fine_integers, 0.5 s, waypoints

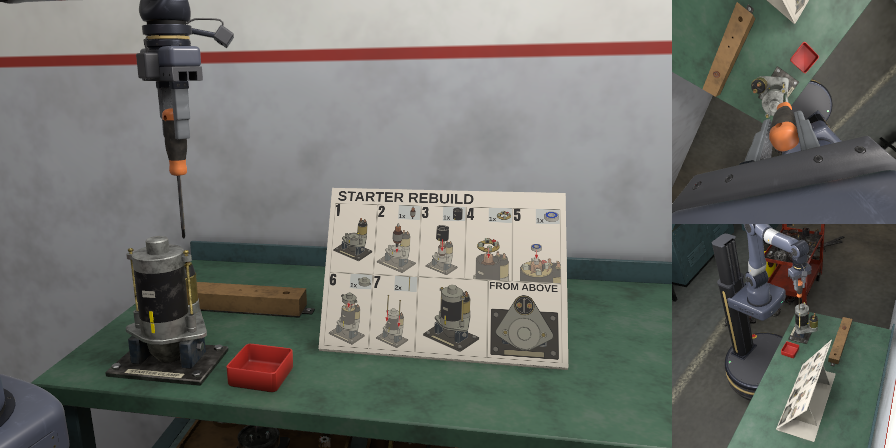R 422 -100 400, -1 0 -100, -45 -89 0, 32. Camera -300 -674 495, 88 38 -27, 39 -92 -2
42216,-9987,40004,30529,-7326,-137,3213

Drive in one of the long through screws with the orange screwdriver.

42665,-10087,38808,30531,-7342,-133,2256
